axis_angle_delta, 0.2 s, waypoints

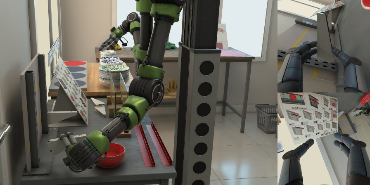R 274 -432 286, 64 55 -53, -46 83 31, 52, tips 0 -35 145, 12 34 147, -12 34 147. L 460 311 54, 33 -94 5, -13 -10 -99, 30, tips 0 25 144, 12 -22 146, -12 -23 146. Base. Camera 395 1522 591, -15 -95 -28, -99 15 2

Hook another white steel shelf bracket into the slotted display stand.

right position: -0.1 -0.1 0.1; rotation: 0.99 0.03 -0.10 0.1; gripper: 5.2; thumb: 0.0 0.0 0.0; index: 0.0 0.0 0.0; middle: 0.0 0.0 0.0
left position: 1.9 0.3 0.0; rotation: 0.16 -0.80 -0.58 4.3; gripper: 1.6; thumb: 0.0 -2.4 -0.8; index: 0.0 2.0 -0.8; middle: 0.0 2.4 -1.0
base: 0.1 0.0 0.0
